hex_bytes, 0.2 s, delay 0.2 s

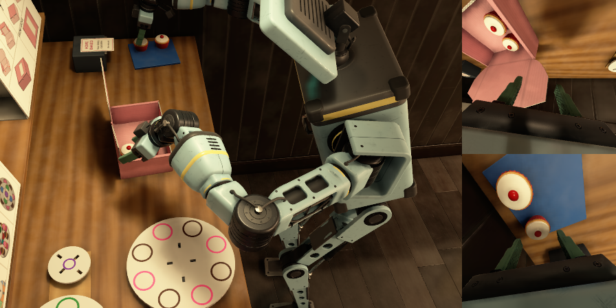R -258 1123 1570, -27 96 -2, 9 1 -100, 70. L -196 1014 906, -65 73 23, -33 0 -94, 66. Base. Camera 2092, 5 74 67, 100 -7 0

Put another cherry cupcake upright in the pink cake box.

82B80288E80080080071680080080080080080066B800800800
